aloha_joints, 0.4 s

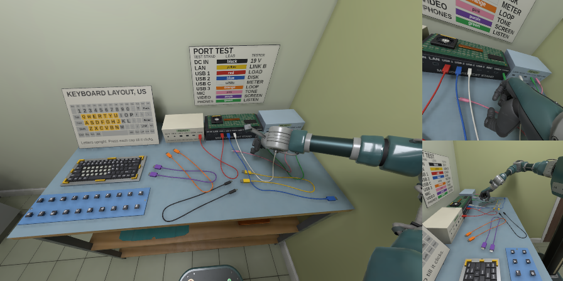R joints 100 63 -120 113 -136 53 -78, 566 -236 64, 12 23 -96, 90 -44 1, 8, tips 18 31 106, 18 63 108, 6 44 75, -10 40 66, -22 39 59. Torso joints 664. Base. Head -4 45. Camera 134 -10 568, 70 -5 -71, -7 -100 0
[1.750, 1.095, -2.093, 1.965, -2.375, 0.917, -1.365, 0.08, 0.018, 0.031, 0.106, 0.018, 0.063, 0.108, 0.006, 0.044, 0.075, -0.010, 0.040, 0.066, -0.022, 0.039, 0.059, 0.664, 0.000, 0.000, 0.000, -0.070, 0.786]

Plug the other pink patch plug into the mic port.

[1.732, 1.081, -2.095, 1.940, -2.380, 0.890, -1.373, 0.08, 0.018, 0.030, 0.106, 0.018, 0.062, 0.108, 0.006, 0.044, 0.075, -0.010, 0.040, 0.066, -0.021, 0.039, 0.059, 0.664, 0.000, 0.000, 0.001, -0.070, 0.786]
